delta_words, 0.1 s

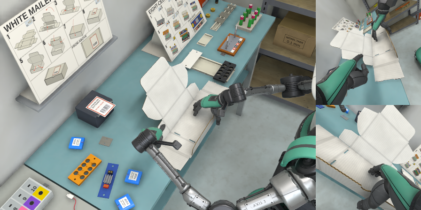R 200 1194 975, 2 100 0, -85 2 52, 92, tips 16 -4 124, 21 102 125, 4 102 125, -13 103 122, -28 102 104. L -14 1122 766, 1 100 0, -18 0 -98, 0, tips 26 -84 87, 27 -143 97, 6 -40 64, -9 -37 58, -21 -38 54. Base. Camera 2062, -1 75 66, 100 1 0

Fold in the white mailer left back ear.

R right 1 down 10 tipnear 1 tipright 2 open 1t500500500i500500500m501500502r500500499l500500500 L left 30 down 24 near 9 ccw 2t500500500i500500500m500501500r500500500l501501501 B500500500
